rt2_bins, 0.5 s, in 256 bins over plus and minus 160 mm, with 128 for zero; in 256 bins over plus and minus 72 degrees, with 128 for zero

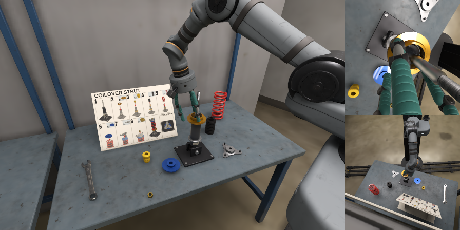R 605 -94 230, -16 -21 -96, -56 -79 26, 68. Base. Camera 152 423 646, 64 -57 -52, -66 -75 0

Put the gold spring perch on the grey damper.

0 128 128 85 128 128 128 125 128 128 128
